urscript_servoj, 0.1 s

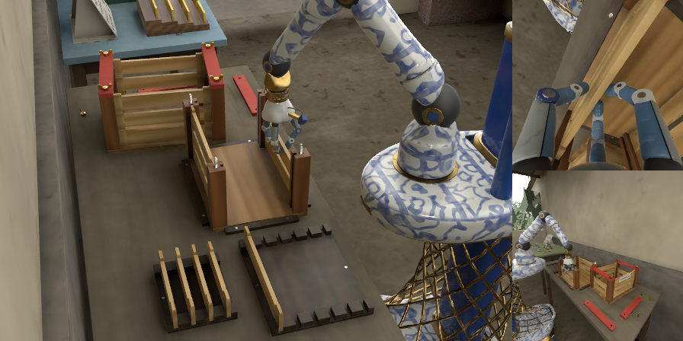R joints 35 35 -12 114 14 37 -57, 352 -282 893, -3 7 -100, 100 0 -3, 24, tips 0 -23 146, 16 10 145, -16 10 145. Torso joints 580. Base. Camera 818 1202 1953, -21 -78 -59, -97 26 0
servoj([0.6110, 0.6082, -0.2110, 1.9820, 0.2452, 0.6462, -0.9924])
rq_move(212)
set_thumb([0.000, -0.023, 0.146])
set_index([0.016, 0.010, 0.145])
set_middle([-0.016, 0.010, 0.145])
set_torso([0.580])
set_base([0.000, 0.000, 0.0000])

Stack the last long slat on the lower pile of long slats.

rq_move(203)
set_thumb([0.000, -0.024, 0.146])
set_index([0.019, 0.011, 0.146])
set_middle([-0.018, 0.011, 0.146])
set_base([0.000, 0.000, 0.0004])
